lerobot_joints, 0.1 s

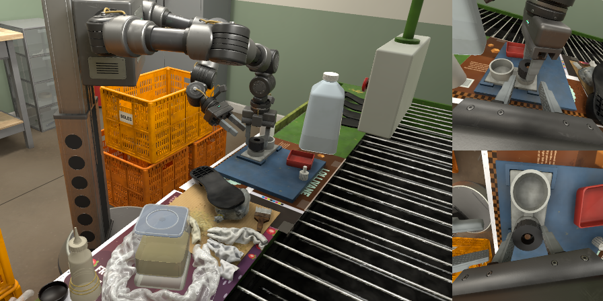R joints 95 31 -113 93 -69 4 84, 546 -256 874, 0 0 -100, 93 -37 0, 53. L joints 84 -14 -124 98 -11 -67 127, 485 -209 899, 71 -56 -42, -62 -78 0, 48. Torso joints 735. Base. Camera 292 -1412 1438, 11 88 -46, 99 -10 5
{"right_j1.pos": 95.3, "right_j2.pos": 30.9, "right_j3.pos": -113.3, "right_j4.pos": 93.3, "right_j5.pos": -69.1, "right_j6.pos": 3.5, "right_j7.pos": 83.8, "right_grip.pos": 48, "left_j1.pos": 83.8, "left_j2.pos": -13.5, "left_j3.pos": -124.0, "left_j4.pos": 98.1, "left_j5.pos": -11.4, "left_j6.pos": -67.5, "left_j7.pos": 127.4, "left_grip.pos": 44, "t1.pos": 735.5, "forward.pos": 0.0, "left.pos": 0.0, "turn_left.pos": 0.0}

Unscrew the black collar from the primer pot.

{"right_j1.pos": 98.1, "right_j2.pos": 30.0, "right_j3.pos": -117.7, "right_j4.pos": 94.1, "right_j5.pos": -65.9, "right_j6.pos": 5.5, "right_j7.pos": 57.6, "right_grip.pos": 39, "left_j1.pos": 83.8, "left_j2.pos": -13.2, "left_j3.pos": -123.2, "left_j4.pos": 98.4, "left_j5.pos": -12.1, "left_j6.pos": -67.4, "left_j7.pos": 127.3, "left_grip.pos": 44, "t1.pos": 732.2, "forward.pos": 0.0, "left.pos": 0.0, "turn_left.pos": 0.0}
